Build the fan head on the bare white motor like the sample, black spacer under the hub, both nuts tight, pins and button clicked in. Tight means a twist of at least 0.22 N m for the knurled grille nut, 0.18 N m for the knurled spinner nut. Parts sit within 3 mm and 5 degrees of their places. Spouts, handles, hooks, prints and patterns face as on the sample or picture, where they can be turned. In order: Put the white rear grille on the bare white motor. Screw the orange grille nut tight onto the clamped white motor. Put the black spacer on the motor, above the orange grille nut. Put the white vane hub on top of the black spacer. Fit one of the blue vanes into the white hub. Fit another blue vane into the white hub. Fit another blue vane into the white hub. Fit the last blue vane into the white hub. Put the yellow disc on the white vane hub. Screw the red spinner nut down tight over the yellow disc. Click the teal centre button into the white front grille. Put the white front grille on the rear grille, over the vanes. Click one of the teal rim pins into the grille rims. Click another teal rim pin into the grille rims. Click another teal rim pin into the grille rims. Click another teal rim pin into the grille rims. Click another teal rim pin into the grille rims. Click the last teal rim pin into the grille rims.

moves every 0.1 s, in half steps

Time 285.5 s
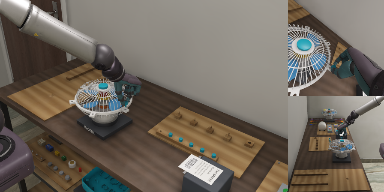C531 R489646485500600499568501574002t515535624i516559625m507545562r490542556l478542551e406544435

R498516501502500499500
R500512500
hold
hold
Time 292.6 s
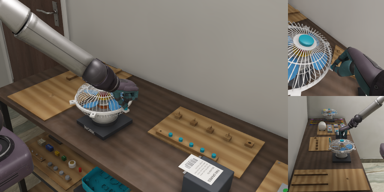C531 R489651484510599511567485572000t515542623i518552626m506544567r490542559l478541554e408544432

R501502502t500501499i499495498m500499503r500500502l500500502
R501482502t500491500i498507499m500500506r500498504l501498505
R502462499t501489501i499512500m500500507r500499503
R499456498t500491501r500500502
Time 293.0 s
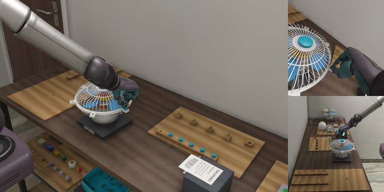C531 R489649485509599510567486573000t515535624i516556625m506544572r490540563l479539558e406544432

R499466498i499507500r500500502l500500502
R499484498t500498500r500500502
Rr500500502
Rr500500502
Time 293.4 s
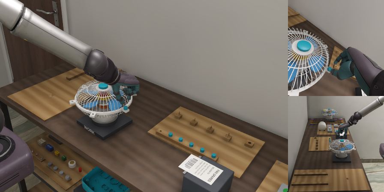C531 R489644485509599510567486573008t515531624i515563625m506544574r490541565l478539560e403543431

hold
R502500499t500497500i500503500
R514502497500494500500
R529506495500490500500
R546512493498482501500
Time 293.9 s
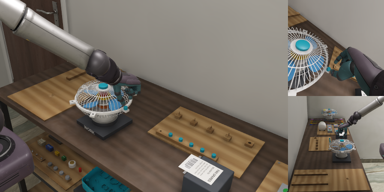C531 R491645484509599510566487574012t515528624i516565625m506544574r490541566l478539560e405544432

R558516493496476502500
R569520492495468503500e585524526
R577522490495464503500
R579526491495460503500
